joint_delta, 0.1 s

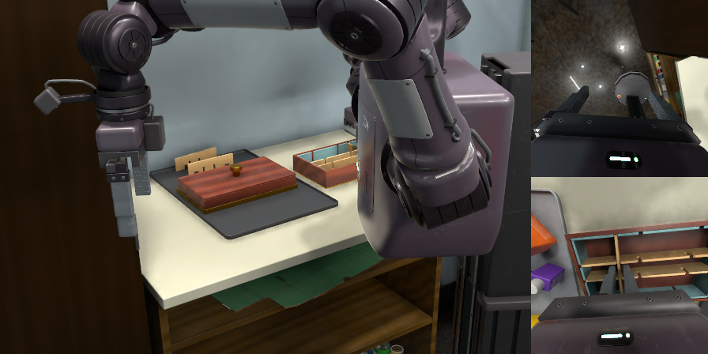R joints 60 136 -95 90 -63 21 107, 20 -690 51, 0 0 -100, 86 51 0, 14. L joints 159 27 -141 95 -81 56 135, 463 227 331, 0 0 -100, 0 -100 0, 110. Torso joints 702. Base. Camera 299 992 682, 0 -92 -39, -100 2 -4

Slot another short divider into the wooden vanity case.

R462515565507461528484504 L499500499499500500499500 B500500500
